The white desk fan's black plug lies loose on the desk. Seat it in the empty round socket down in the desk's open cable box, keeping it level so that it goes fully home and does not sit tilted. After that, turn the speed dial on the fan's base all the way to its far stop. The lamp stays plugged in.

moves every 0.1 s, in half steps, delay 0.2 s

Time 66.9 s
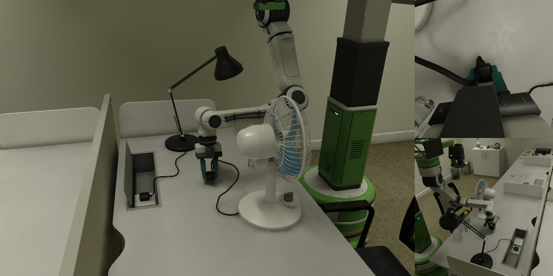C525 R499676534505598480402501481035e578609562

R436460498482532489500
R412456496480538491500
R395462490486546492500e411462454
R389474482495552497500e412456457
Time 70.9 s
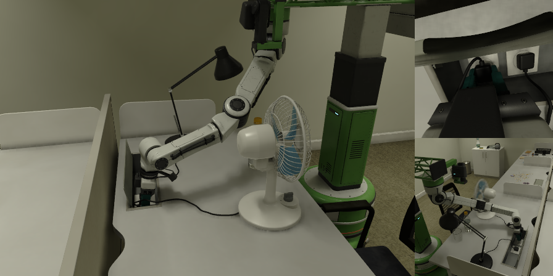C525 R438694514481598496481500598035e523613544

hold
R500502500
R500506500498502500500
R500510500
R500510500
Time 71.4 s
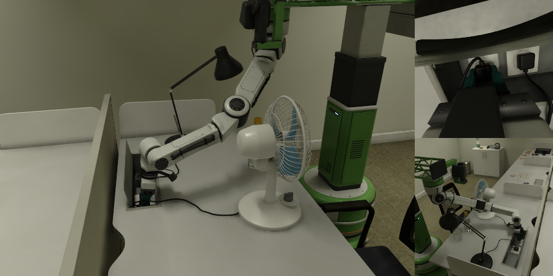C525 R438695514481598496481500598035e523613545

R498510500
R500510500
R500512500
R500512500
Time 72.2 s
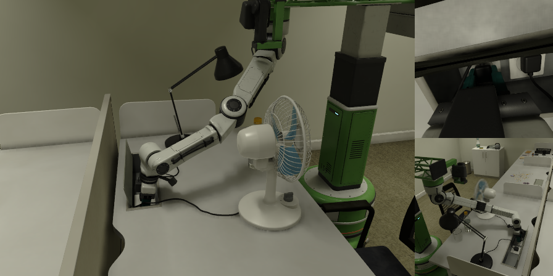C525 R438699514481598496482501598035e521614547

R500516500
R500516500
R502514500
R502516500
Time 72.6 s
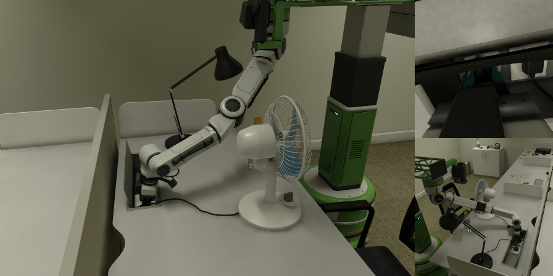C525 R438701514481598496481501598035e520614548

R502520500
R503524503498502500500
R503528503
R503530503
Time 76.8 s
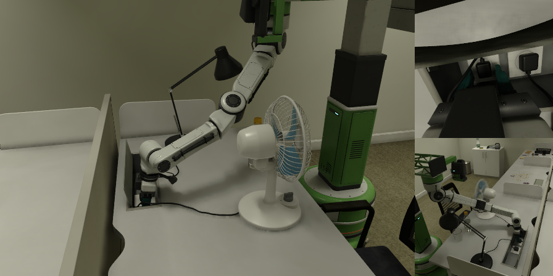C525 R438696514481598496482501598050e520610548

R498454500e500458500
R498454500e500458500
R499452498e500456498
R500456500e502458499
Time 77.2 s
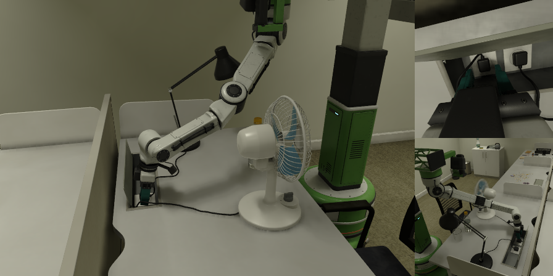C525 R438686515481598496481500598050e520601548

R500460500e500460500
R502462500e500462500
R502460500e500460500
R500460500e500458502
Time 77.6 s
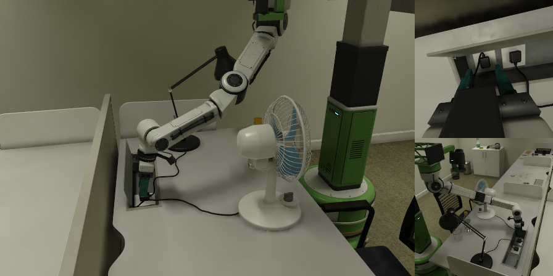C525 R438676514481598496482501598050e521591548

R500466502e495460503
R500476502e492466506
R500488500e495482505
hold
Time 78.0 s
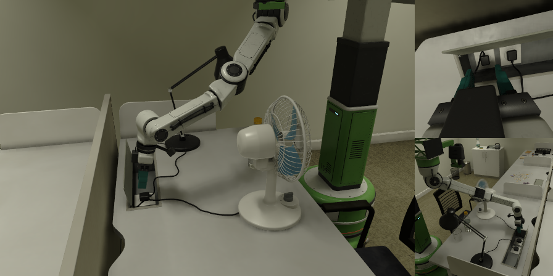C525 R438668514481598496481501598050e520582548

hold
hold
hold
R505492505498496500500
R511486513494492500500
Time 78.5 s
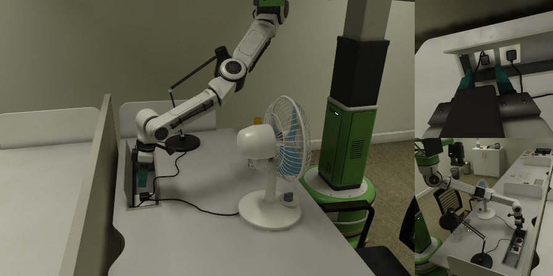C525 R438668514481598496482501598050e520580549

R517482521489490501500
R524478527487486501500
R529472532485480500500
R536470538483476502500
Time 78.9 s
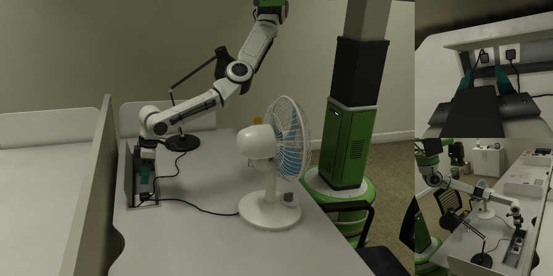C525 R440665517481598490477505597050e526582546

R541468542483474504500
R547466543483472504500e552510491
R556462546480470505500e549510494
R564458548480466507500e552516499
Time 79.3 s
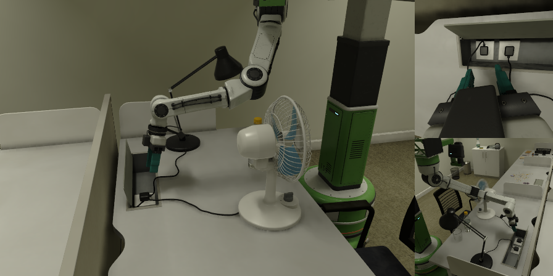C525 R447659525481595475461516591050e539586543

R576456549482464508500e557520504
R589456546481464510500e562522508
R603454541483464510500e570520510
R613456535487466509500e578516510
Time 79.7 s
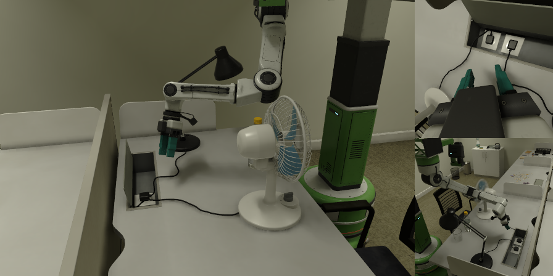C525 R461650535484589457439525575050e551589543

R619462527490472508500e587508508
R624466517493478504500e596498506
R626472508496482501500e604486506
R626478499498488500500e612470506
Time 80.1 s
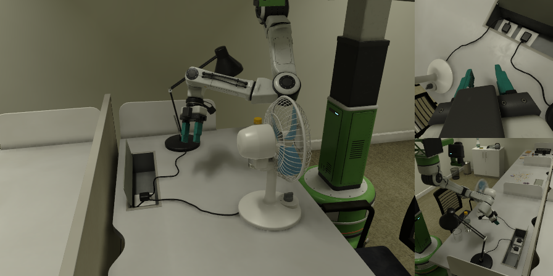C525 R484641543489583445421526556050e569592545

R628482494500492498500e618456506
R629486488501496494500
R629488482502500492500
R626490477504504493500
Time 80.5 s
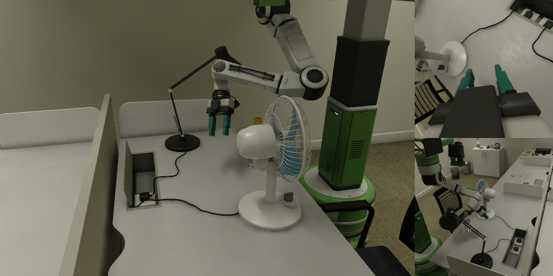C525 R511636544492581442416525547050e593586546

R625492472504506493500
R624494468502508492500
R623494462502508492500
R621494457500506492500
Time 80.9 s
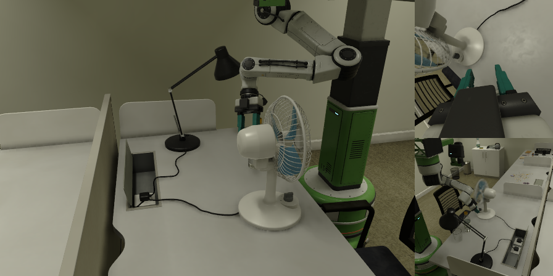C525 R538633539495583444418528550050e621568552

R616494451500504494500e567386552
R614492443499502498500e549392552
R605488430495496503500e539410549
R593484421492486508500
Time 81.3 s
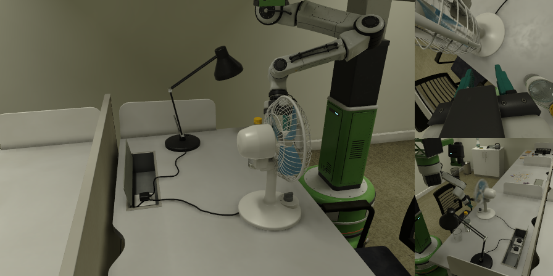C525 R564632530496583444422533554050e640544564

R566480420490478514500
R537480429489472518500
R515484448492474516500
R505488466495480513500
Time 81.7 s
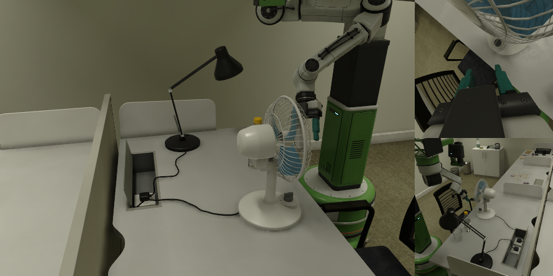C525 R584629514497580440416531545050e647530573

R500494484496490507500
R499498496
hold
hold
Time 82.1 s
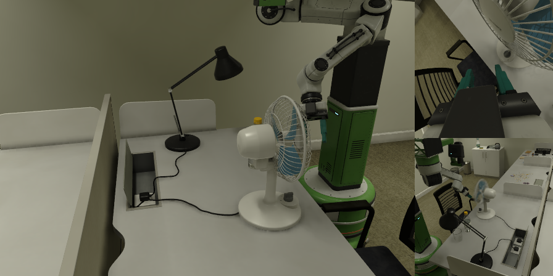C525 R586627506499577436408524530050e648534575

R500500500
R500506500e499504498
R500518500e499516498
R500530500e500532500
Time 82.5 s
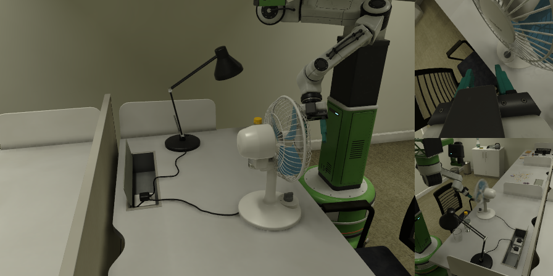C525 R586627506499577436408524530050e648534576

R500542500e500542500
R500550500e500550500
R500550500e500550500
R500548502e500548500
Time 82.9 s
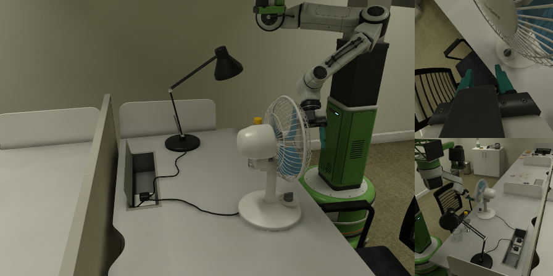C525 R586634506499576436408524530050e648541575

R500542502e500544500
R500544500e500544500
R500540500e500540500
R500536500e500536500
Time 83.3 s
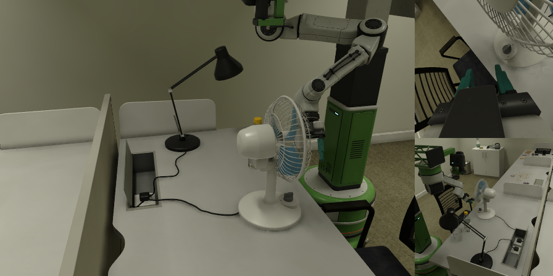C525 R586645506499576436408524530050e648551575

R500534500e502534500
R500538500e500540500
R500540500e500542500
R500544500e500544500
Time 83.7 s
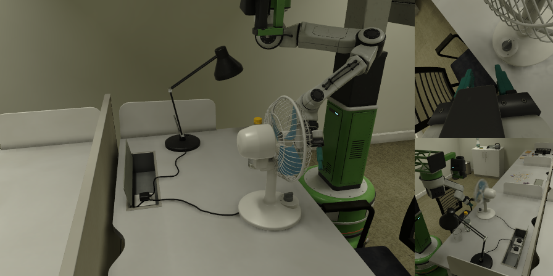C525 R586653506499576436408524530050e647560575

R500540502e500540500
R500536502e500536500
R500530500e500532500
R500518500e502520500
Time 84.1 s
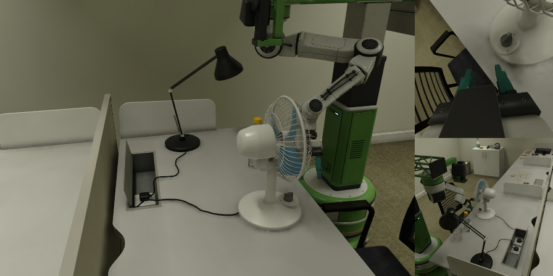C525 R586662506499577436408524530050e647569575

R500506500e500508500
hold
hold
hold
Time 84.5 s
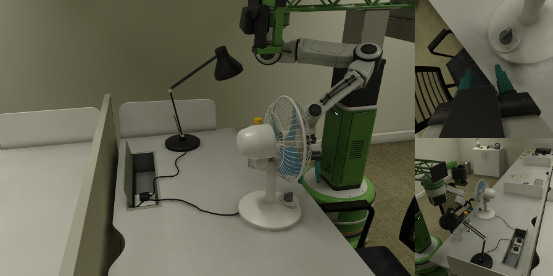C525 R586665506499577436408524530050e648573575

hold
R483500494494496507500
R464498487488494515500
R451498481482492522500
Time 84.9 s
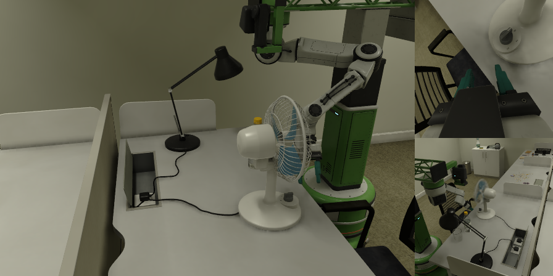C525 R585665505498576435408524530050e648573575

R444498475481492524500
R440500470481492526500e486588513
R443504467481492526500e481588512
R455510466485494519500e478574505
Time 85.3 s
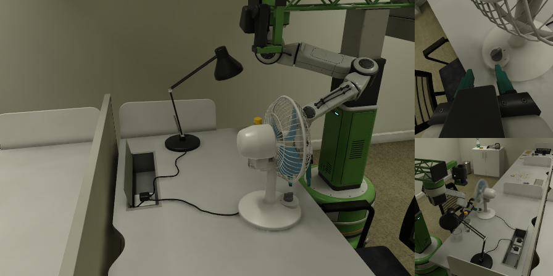C525 R574665501491567426403511522050e647588579

R469514467491496512500e479550495
R482516473
R491514479497500503500
R495510486
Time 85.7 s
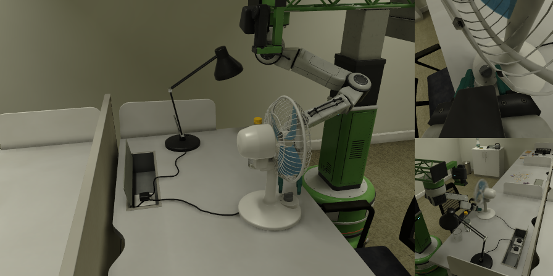C525 R566668493486558420402501518050e643603579

R498506491
R500502494
hold
R500500500
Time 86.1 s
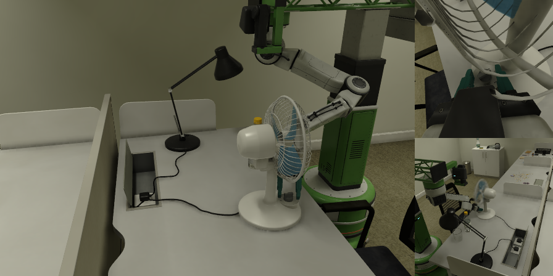C525 R565670491485557419402500518050e641605578

hold
R500500500500500500496
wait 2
R500500500500500500496
R500500500500500500496
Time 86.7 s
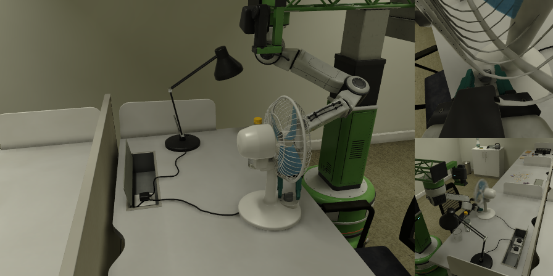C525 R565670490485557419402500518046e641605577

R500500502500500500496
R500500502500500500496
R500500500500500500496
R500498500500500500496
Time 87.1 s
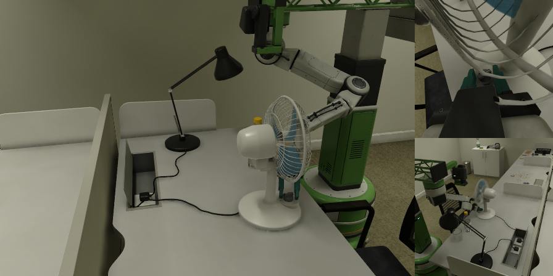C525 R565670490485557419402500518038e641605577

R500498500500500500496
R500500500500500500496
R500500500500500500496
hold
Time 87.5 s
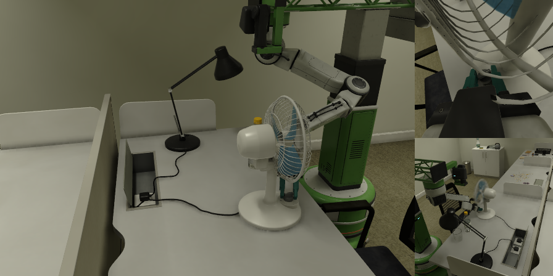C525 R565670490485557419402500518032e641605577

R502500500500500500496
hold
R500500500500508500500
R500500502500520500500
R498498501500530500500
R498500501500534500500
